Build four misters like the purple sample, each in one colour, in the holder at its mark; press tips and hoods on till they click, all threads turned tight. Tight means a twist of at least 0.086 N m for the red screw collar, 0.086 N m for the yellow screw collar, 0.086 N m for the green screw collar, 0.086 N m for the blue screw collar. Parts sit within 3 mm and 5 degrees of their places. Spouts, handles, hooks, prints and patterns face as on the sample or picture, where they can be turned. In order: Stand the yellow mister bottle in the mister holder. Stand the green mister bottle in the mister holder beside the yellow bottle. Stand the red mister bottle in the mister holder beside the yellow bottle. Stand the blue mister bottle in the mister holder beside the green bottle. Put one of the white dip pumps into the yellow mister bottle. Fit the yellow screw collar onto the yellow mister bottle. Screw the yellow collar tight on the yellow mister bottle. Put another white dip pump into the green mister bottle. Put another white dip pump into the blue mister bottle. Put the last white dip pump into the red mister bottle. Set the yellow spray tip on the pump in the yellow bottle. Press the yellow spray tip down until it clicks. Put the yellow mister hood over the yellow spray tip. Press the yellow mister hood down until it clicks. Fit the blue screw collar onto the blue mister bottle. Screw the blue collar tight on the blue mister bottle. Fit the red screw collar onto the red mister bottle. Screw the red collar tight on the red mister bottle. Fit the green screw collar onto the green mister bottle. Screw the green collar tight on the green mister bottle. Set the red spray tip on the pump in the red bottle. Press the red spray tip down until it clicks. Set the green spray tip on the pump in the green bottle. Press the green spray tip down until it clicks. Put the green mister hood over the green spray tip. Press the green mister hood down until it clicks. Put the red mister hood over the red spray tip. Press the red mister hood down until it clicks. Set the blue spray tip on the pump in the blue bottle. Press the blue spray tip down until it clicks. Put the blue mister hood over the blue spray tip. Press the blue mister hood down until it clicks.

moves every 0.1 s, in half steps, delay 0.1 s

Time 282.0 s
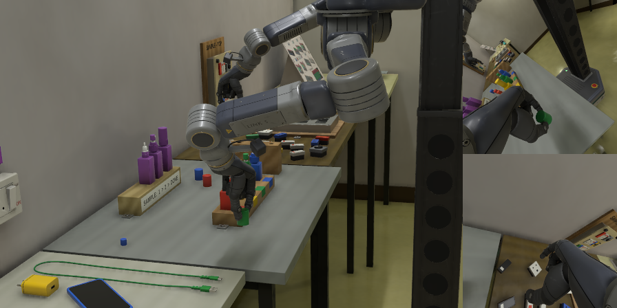C515 R503596776500600500431500572047t515504624i515589625m506543574r490540566l478539560e594516777 L509613579500600500455500411010t515470624i515435625m507456569r490460560l479460555e561544530

L505450595500456500500
L504458599502456499500m500500497l500499498e496494499
L505462601502454499500m500500497r499499498e483486499
L505466601500454500500e465478501
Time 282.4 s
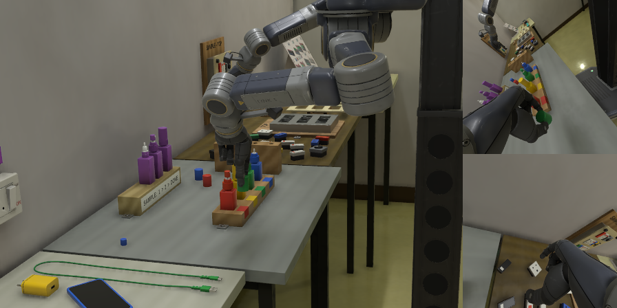C515 R503596777500600500431500572047t515504624i515589625m506543574r490540566l478539560e594516777 L509602600500600499486499401010t515470624i515435625m507456565r490459558l479460552e563541529

L505472601501456502500e447474504
L504478599501458502500m500499499r500498499l500499499e429472508
L505482595502460499500e412486522
L507484594502462499500e405532537
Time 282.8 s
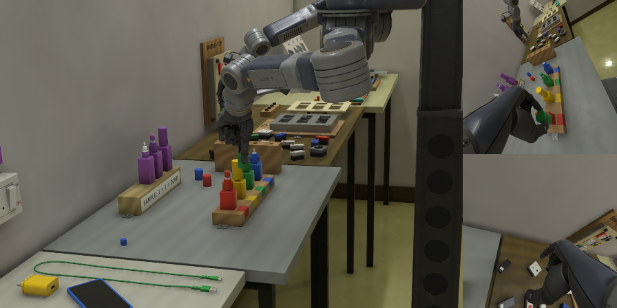C515 R503596777500600500431500572047t515504624i515589625m506543574r490540566l478539560e593516777 L510595622500600499519499402010t515470624i515435625m507455563r490458556l478459551e551535531

L506486597501460502500e396576554
L504490599501456502500e381582580
L503494602501454502500
L503502602501460502500
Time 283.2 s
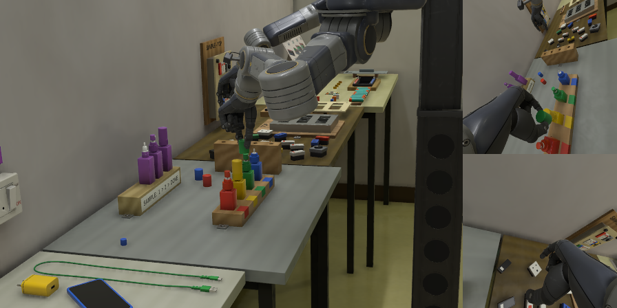C515 R503596776500600500431500572047t515504624i515589625m506543574r490540566l478539560e593516777 L511593644500600499547499412010t515470624i515435625m507455562r490457556l478458551e528547543

L504512597503468501500
L504522572503480501500
L503530537500492500500e479518553
L504526511500498500500
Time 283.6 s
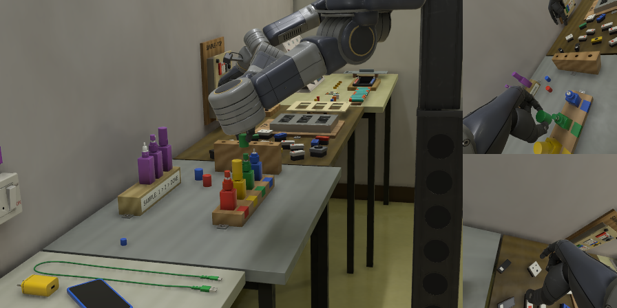C515 R503596777500600500431500572047t515504624i515589625m506543574r490540566l478539560e594516777 L512595664500600500567500425010t515470624i515435625m507455562r490457556l478458551e508557569

L503512501
hold
L501500497
hold
